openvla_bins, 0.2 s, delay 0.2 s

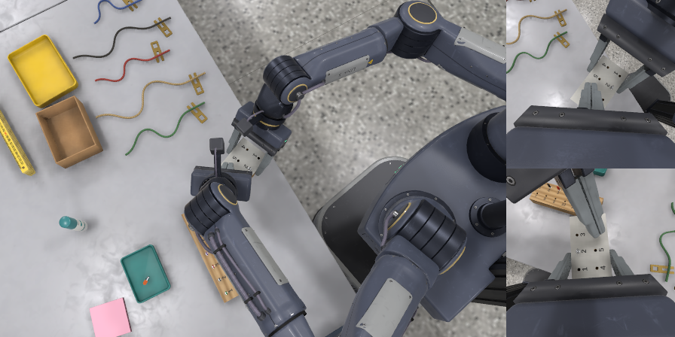R -16 -21 942, -35 64 69, -79 -60 16, 69. L -54 0 907, 6 -30 95, 99 10 -3, 0. Camera 999, -1 -24 -97

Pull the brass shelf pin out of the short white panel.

128 128 128 128 128 128 130 128 127 127 128 121 98 0
